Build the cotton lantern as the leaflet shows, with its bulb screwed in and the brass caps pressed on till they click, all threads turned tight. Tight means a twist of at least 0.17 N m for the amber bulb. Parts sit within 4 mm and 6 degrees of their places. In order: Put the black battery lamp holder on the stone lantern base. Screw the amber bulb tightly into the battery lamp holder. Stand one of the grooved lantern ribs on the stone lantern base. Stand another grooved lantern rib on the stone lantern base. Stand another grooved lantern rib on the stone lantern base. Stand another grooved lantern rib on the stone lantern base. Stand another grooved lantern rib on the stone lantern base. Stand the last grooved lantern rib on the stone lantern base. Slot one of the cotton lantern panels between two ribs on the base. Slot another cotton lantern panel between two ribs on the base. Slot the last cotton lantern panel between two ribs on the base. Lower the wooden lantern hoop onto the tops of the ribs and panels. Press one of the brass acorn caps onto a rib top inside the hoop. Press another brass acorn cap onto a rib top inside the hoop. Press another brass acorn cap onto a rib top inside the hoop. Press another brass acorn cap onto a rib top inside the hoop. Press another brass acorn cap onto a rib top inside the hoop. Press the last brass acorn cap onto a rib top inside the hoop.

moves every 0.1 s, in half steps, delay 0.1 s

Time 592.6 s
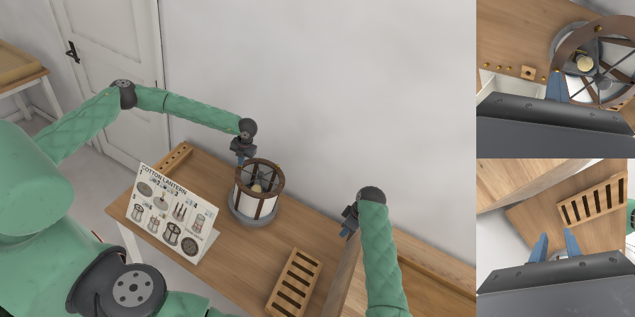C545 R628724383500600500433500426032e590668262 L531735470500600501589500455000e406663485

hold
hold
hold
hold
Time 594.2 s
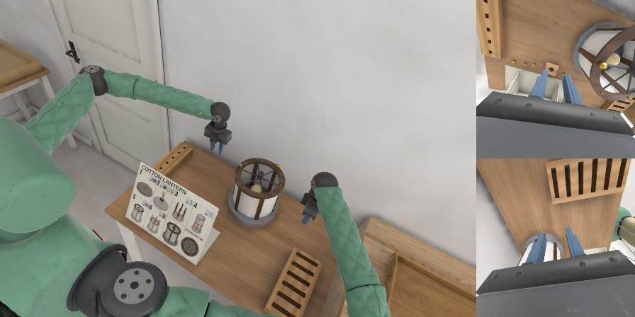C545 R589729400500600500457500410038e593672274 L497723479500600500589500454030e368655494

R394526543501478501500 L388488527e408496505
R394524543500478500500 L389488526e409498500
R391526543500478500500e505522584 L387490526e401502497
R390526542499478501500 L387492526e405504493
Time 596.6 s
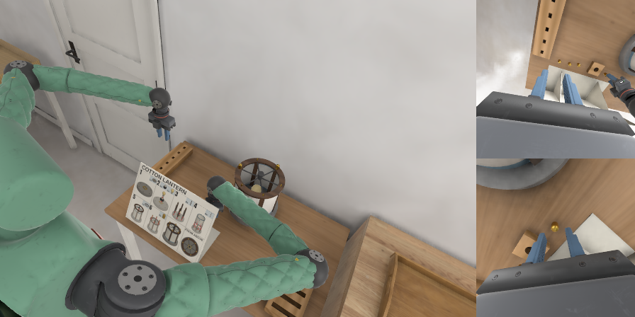C545 R505790436500600500530500405038e581709339 L440724493500600500589500455030e314656488

hold
R503496497
R504498496 L502496496
R504498496 L503496495
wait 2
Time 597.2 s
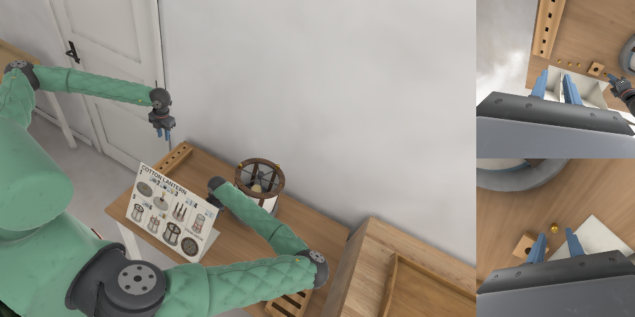C545 R506790436500600500530500405038e581708338 L440724493500600500589500455030e314656488

hold
R499524501500498500500
R497550503
R496556501
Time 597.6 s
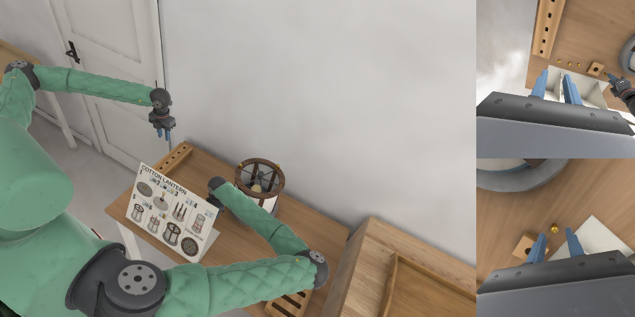C545 R506793436500600499531499405038e580711339 L440724492500600500589500455030e315656488

R500538500e490518509
R500518497e495506510
R500506497
R499498499
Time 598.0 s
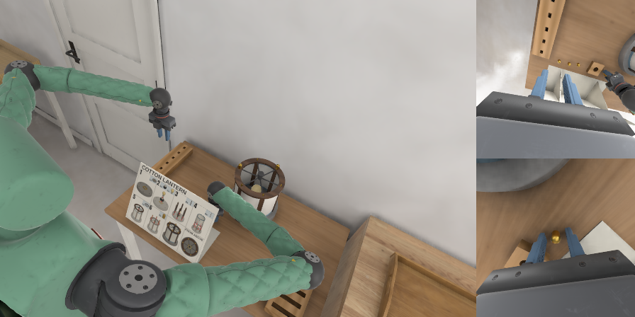C545 R506801437500600499531499405038e579713339 L440724493500600500589500455030e315656488

R499496499503500500462
hold
R500498497500500500500
hold
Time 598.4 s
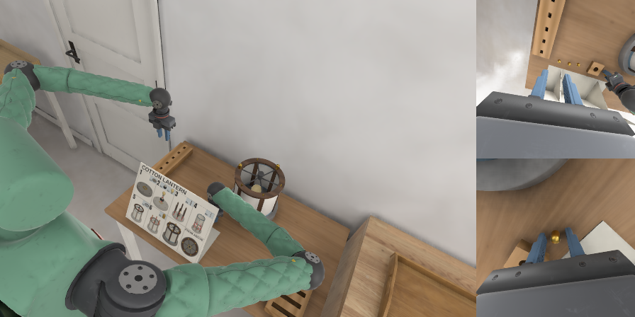C545 R505801437500600501531501405032e579713339 L440724493500600500589500455030e315656488

hold
hold
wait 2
R501462501
R504424502
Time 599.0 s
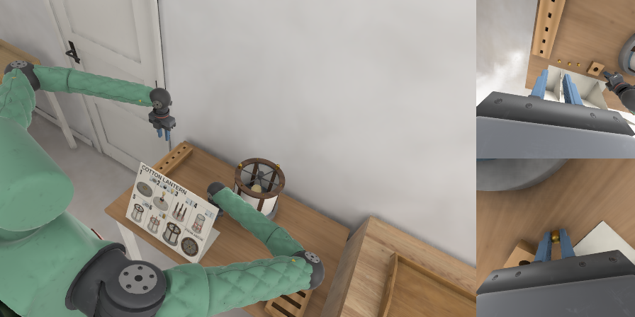C545 R505800437500600500531500405017e579713339 L440724493500600500589500455030e315656488

R509398508e514458506
R515394508e515450508
R521386508e517446507
R524386503e517448501
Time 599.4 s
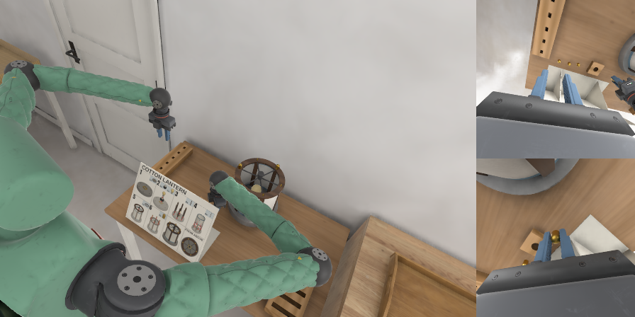C545 R508780439500600500531500405017e582705339 L440724493500600500589500455030e314656488

R526392496e516454494
R530392495e516450491
R536394495
R544394495
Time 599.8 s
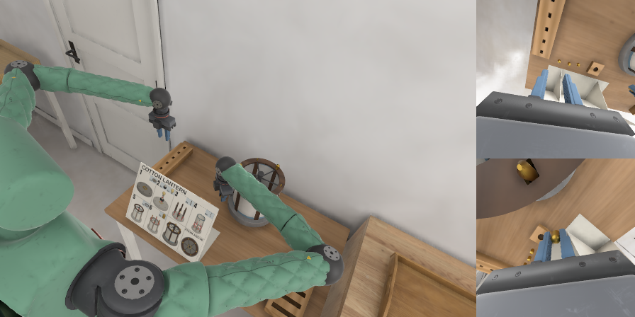C545 R515755439500600500531500405017e587691335 L440724493500600500589500455030e315656488

R551400497
R559404501
R572416506
R583428509e509462484
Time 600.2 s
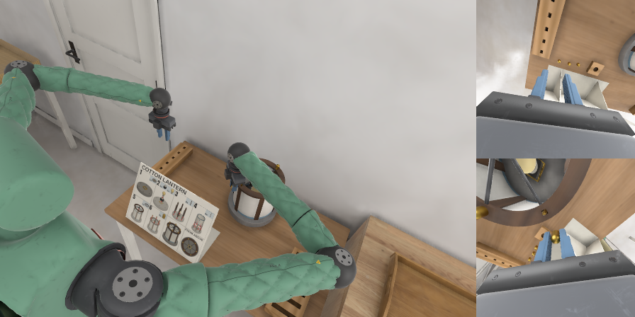C545 R527736439500600500531500405017e590682329 L440724492500600500589500455030e315656488

R596442514e510466481
R600452516
R602458516
R604458515
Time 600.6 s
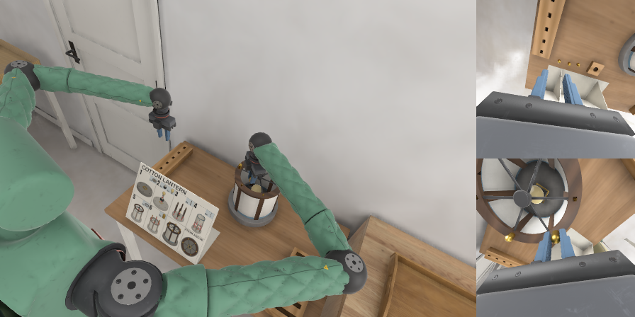C545 R544727442499600500531500405017e592677325 L440724492500600500589500455030e315656488

R603464513
R603472513
R601496512e500496503
R590520511e498504510
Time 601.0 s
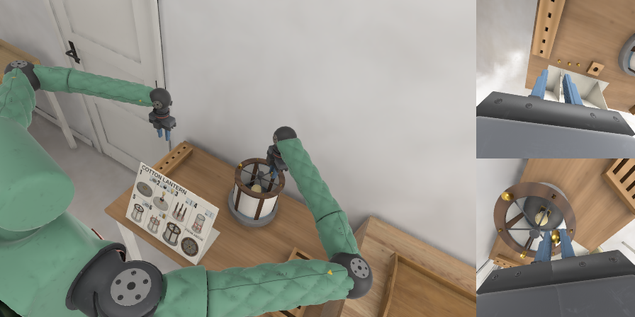C545 R566721445499600500531500405017e593674321 L441724492500600500589500455030e314656488

R568546507e497516511
R537562505e495528515
R513560502e495526515
R500544500
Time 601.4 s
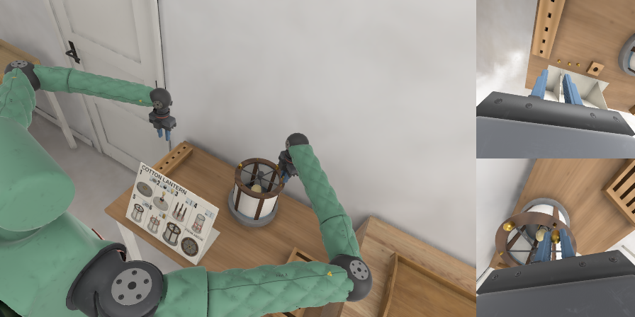C545 R579731447499600500531500405017e593675320 L441724492500600500589500455030e314656488

R496520498
hold
hold
hold
hold
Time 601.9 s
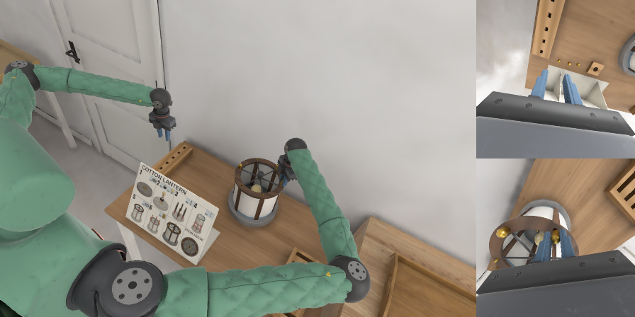C545 R578736447500600500531500405017e593677320 L441724492500600500589500455030e314656488

hold
R496496498
R494496500
hold
hold
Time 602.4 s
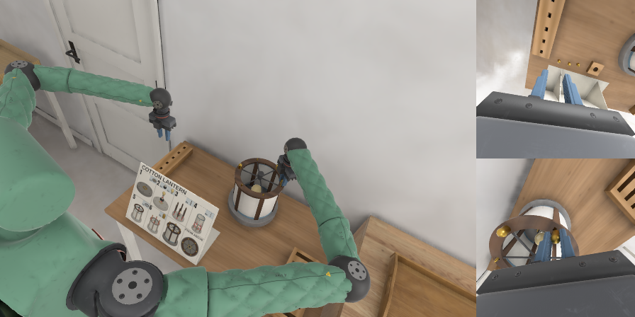C545 R578736447500600500531500405017e593677320 L441724492500600500589500455030e314656488

hold
R497498500
R497502500
R497506500
R497508500
R497508500
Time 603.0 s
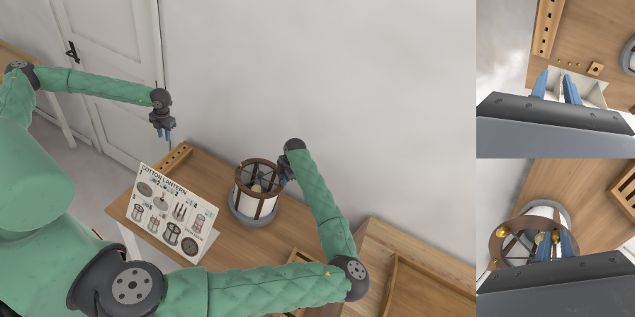C545 R578737447500600500531500405017e593678321 L441724492500600500589500455030e314656488

R497508497
R497508497
R499508499
R497508500
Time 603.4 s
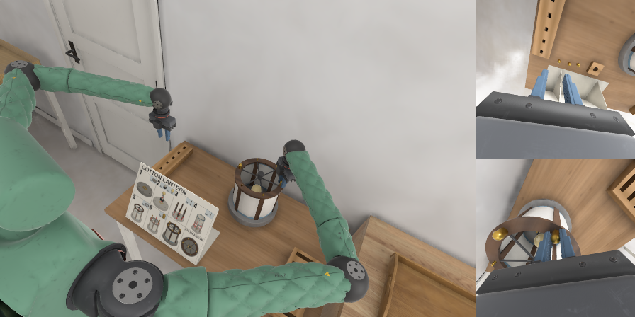C545 R578739447500600500531500405017e593679321 L441724492500600500589500455030e314656488

R497508500
R499508499
R497512497
R497516497
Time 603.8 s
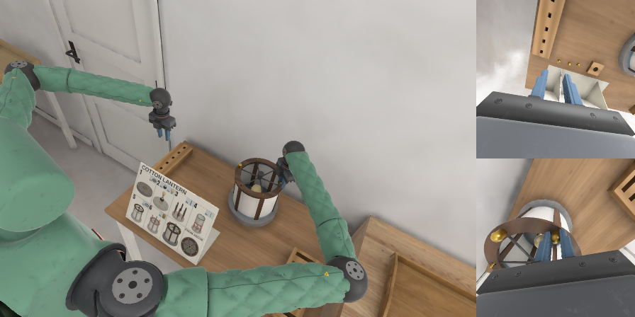C545 R578740447500600500531500405017e592680321 L440724492500600500589500455030e314656488

R499520499
R500522497
hold
R499498499
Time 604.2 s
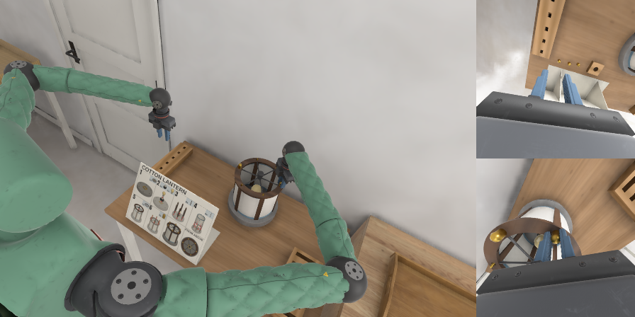C545 R578741448500600500531500405017e592680321 L440724492500600500589500455030e315656488

hold
hold
R499498496
hold
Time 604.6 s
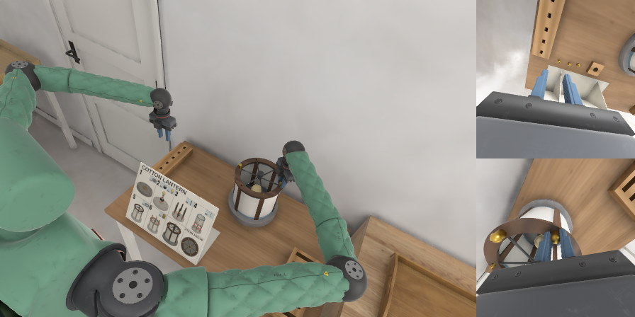C545 R578741448500600500531500405017e592680321 L441725493499600500589500455030e315656488

hold
hold
hold
R497498497500500500515
hold
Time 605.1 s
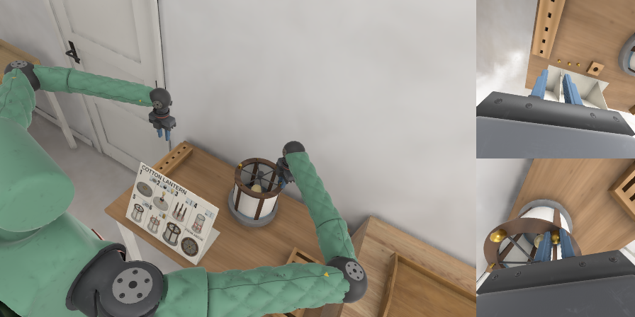C545 R578741448500600500531500405017e592680321 L441724492500600500589500455030e314656488

hold
hold
hold
hold
R499480499
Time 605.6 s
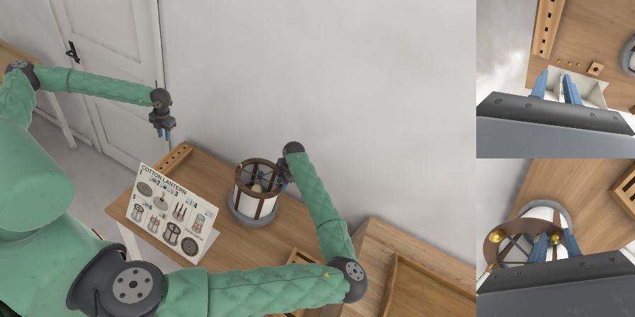C545 R578741447500600500531500405032e592680321 L441724492500600500589500455030e314656488

R499448499500502500500
R489418499499502501506
R470404497498504504500e499472525
R447414494498504507500e499476523
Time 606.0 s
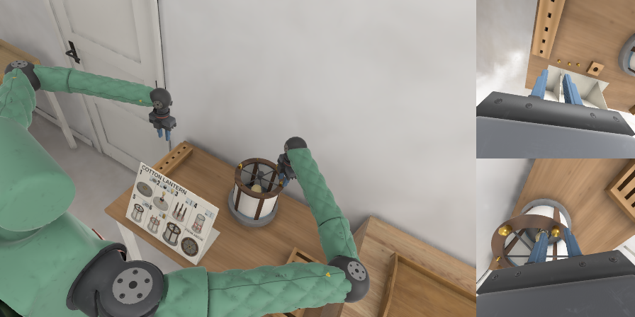C545 R577730447499600500530500405033e593676321 L441724492500600500589500455030e314656488

R418444492498506507500e497488524
R399484491497506508500
R391510492497506508500
R393528491497506508500
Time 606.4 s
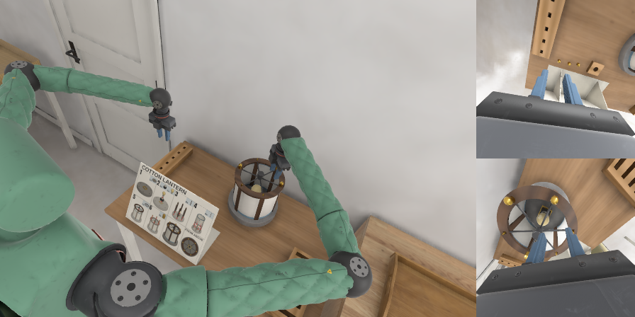C545 R562721446495600499526500404038e593674323 L440724492500600500589500455030e314656488

R393538491498506507500
R394542492498504507500e488530538
R393546497500504508500e486530542
R394544501500506508500
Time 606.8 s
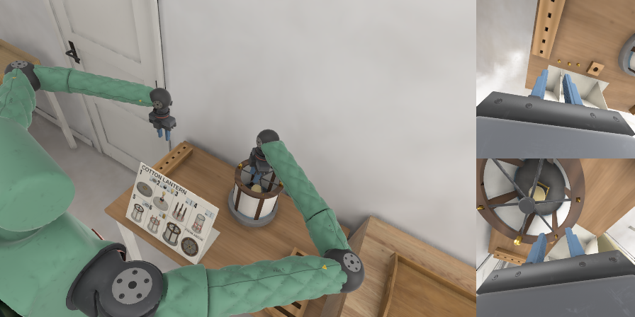C545 R541728445490599497523500403038e591679327 L441724492500600500589500455030e315656488

R395546505498506507500
R399544510498506507500
R399542515500506508500
R400542517500506508500e471538563
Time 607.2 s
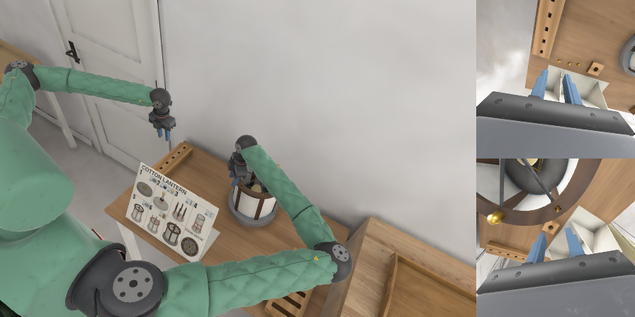C545 R519738446484599497519500402038e588686336 L440724492500600500589500455030e315656488

R398544521500506508500
R399544525500506508500
R402544528500504508500
R405546531500504508500
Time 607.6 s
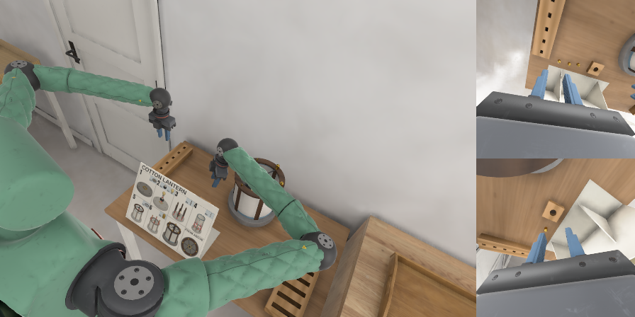C545 R496749451478597497514500401038e580696351 L440724493500600500589500455030e315656488

R405552531500506508500e454544568
R412558530501506507500e453546561
R416564529501506507500
R428574524501506507500
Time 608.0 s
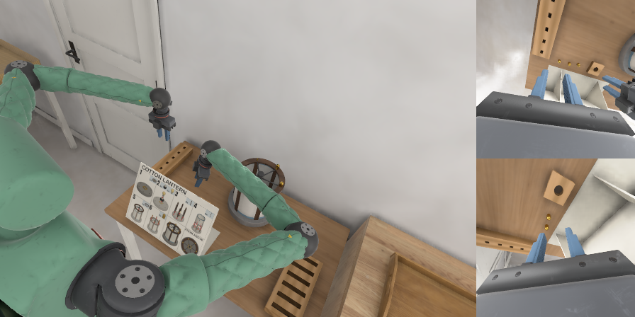C545 R479759458473596497511500401038e573703361 L440724493500600500589500455030e315656488

R441584518500506508500
R455590513501506507500
R473584508501506507500e468550509
R484574503
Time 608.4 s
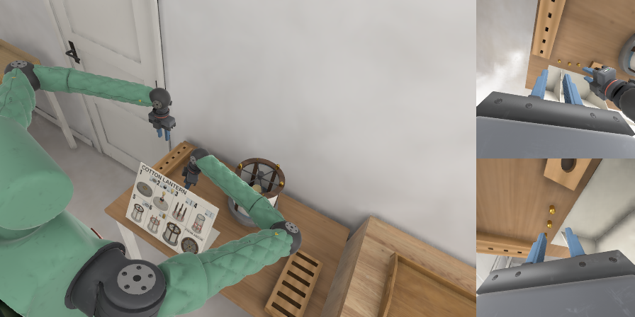C545 R467776462468595497506500400038e565715366 L440724493500600500589500455030e315656488

R497554500
R499536499501500501500
R500512497
R500500497
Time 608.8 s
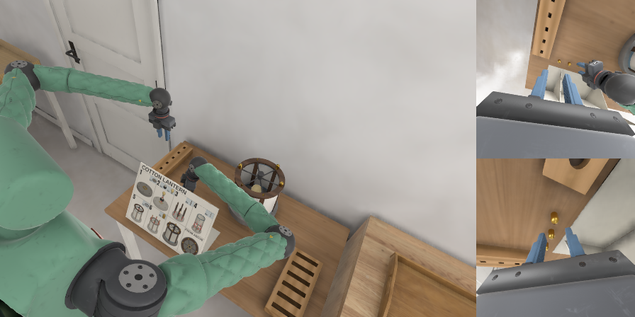C545 R464789463466594498505500400038e561722366 L440724493500600500589500455030e315656488

hold
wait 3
R503498497
R504498496
hold
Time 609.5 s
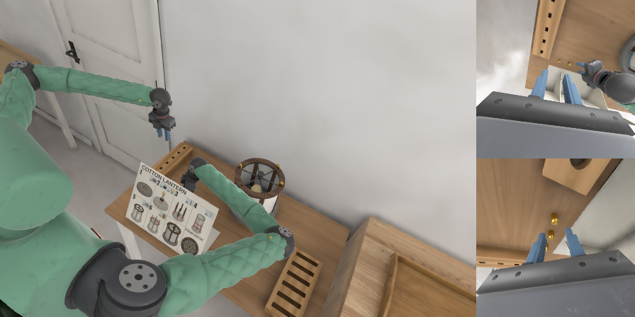C545 R464789463466594498505500400038e561721366 L440724493500600500589500455030e315656488

hold
R500496497
R500500497
R503520495
R505544493
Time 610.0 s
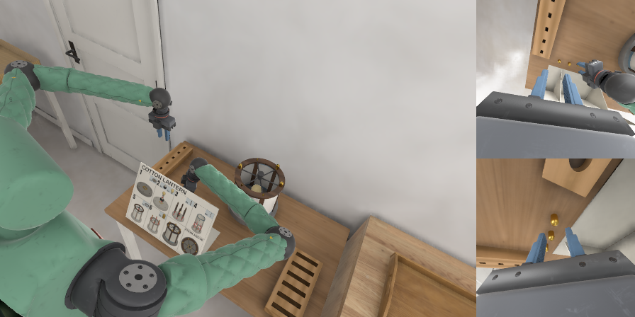C545 R465790463466594498505500400038e562722365 L440724493500600500589500455030e315656488

R506550495
R502540496
R500520497
R500506497
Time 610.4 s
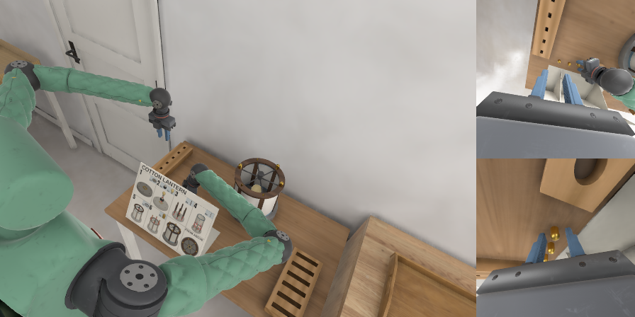C545 R465799462466594498505500400038e560726364 L440724493500600500589500455030e315656488

hold
R500498497500500500462
Re495498510
hold
hold
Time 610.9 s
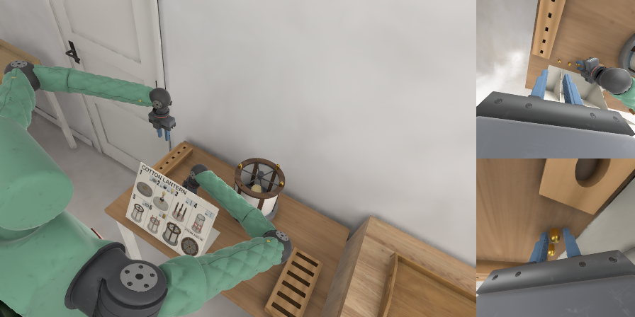C545 R466800462466594498505500400019e560726364 L440724493500600500589500455030e315656488

hold
hold
R507462499
R515428502
R538406509
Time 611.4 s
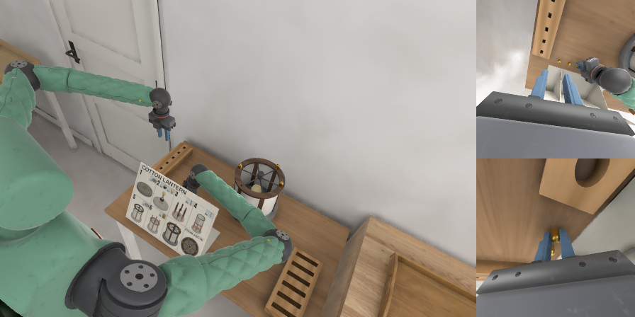C545 R466798462466594498505500400017e560725364 L440724493500600500589500455030e315656488

R557412510e527454497
R576412516e532448493
R580416512e530452489
R581418500e531458481
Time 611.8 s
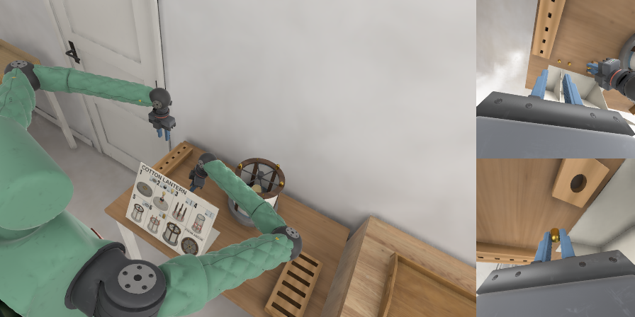C545 R477780465466594498505500400017e567715362 L440724493500600500589500455030e315656488

R580418490e533458474
R578418482e533458468
R577416475e533458465
R576416468e534458459
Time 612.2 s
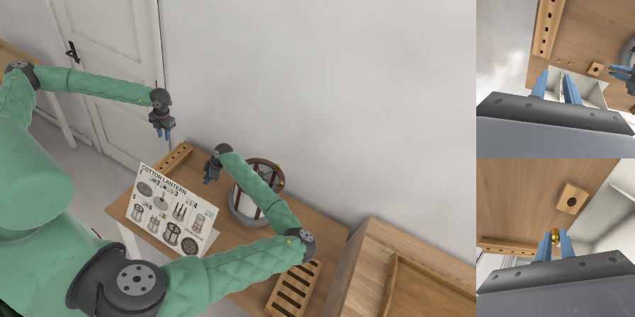C545 R493763464466594498505500400017e575705355 L440724493500600500589500455030e314656488

R573416465e531460459
R570418462e528462456
R570418459e527462455
R571420456e525462453
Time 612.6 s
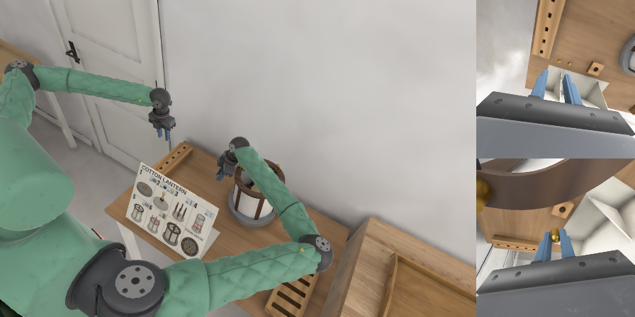C545 R510744457466594499505500400017e584694342 L440724493500600500589500455030e314656488

R573424456
R572432457
R568448459
R553480466
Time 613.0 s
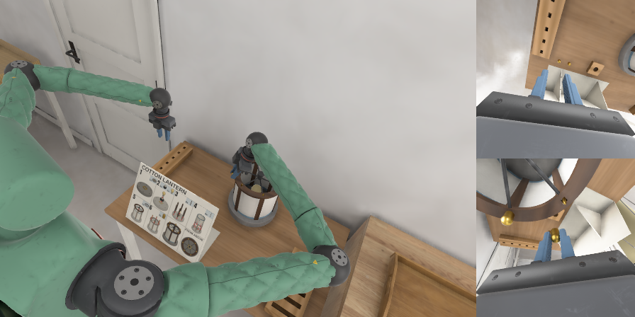C545 R523731449466594498505500400017e589688332 L440724492500600500589500455030e314656488

R541508474
R521530484
R507534493
R499522499
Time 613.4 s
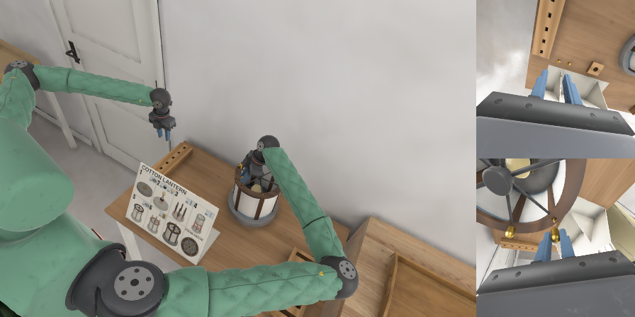C545 R532731444465594498505500400017e590687325 L440724492500600500589500455030e314656488

R497506500
hold
hold
hold
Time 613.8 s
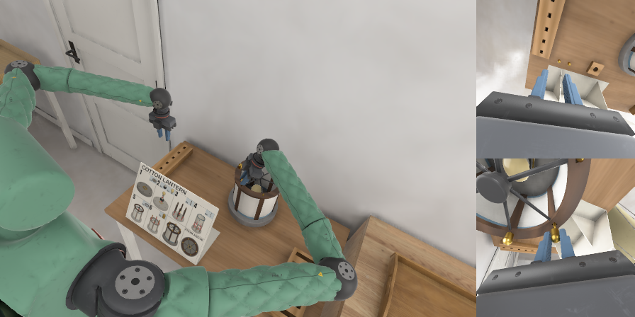C545 R532735444466594498505500400017e590688324 L441724492500600500589500455030e315656488

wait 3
R496500498
R496504498
R496506498
R497508497
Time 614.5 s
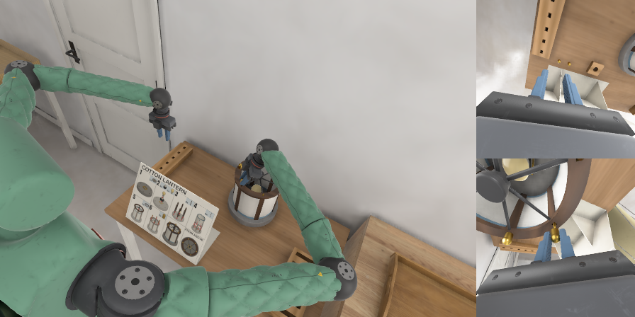C545 R532736444466594498505500400017e590689325 L440724492500600500589500455030e315656488

R497508497
R499508499
R499508499e498500513
R499510499e498500513
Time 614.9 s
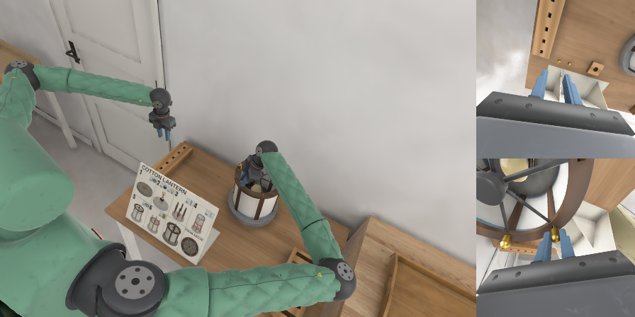C545 R532738444466594498505500400017e590689324 L440724492500600500589500455030e314656488

R499508499e497508511
R499508499
R499508499
R499514499
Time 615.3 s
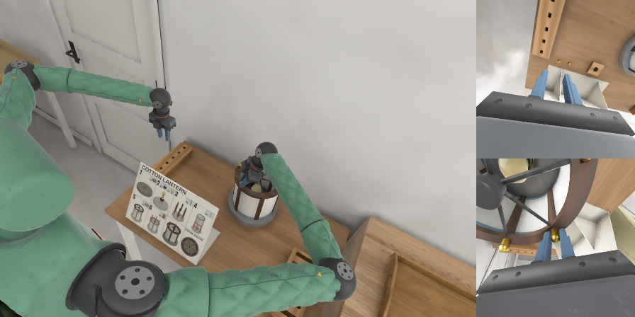C545 R532739444466594498505500400017e590690324 L440724492500600500589500455030e314656488

R497518497
R497522497
R499524499
R500498500500500500500
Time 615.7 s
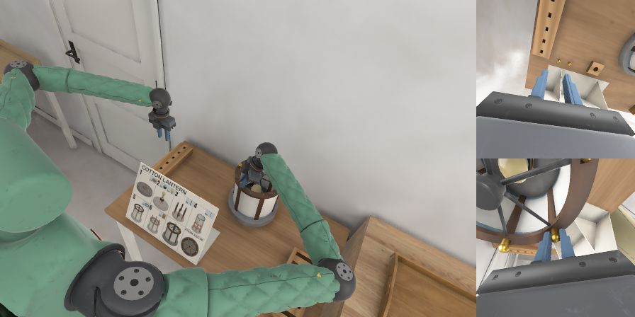C545 R532740444465594499505500400017e590690324 L440724492500600500589500455030e315656488

hold
R497498497
hold
hold
